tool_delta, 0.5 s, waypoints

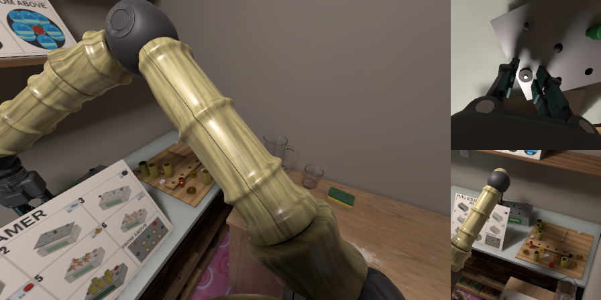R -565 458 313, 0 100 -2, 81 1 59, 35. Base. Camera 570, 0 56 83, 100 0 0

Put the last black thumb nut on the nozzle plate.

R510531465499502506500 B500500500
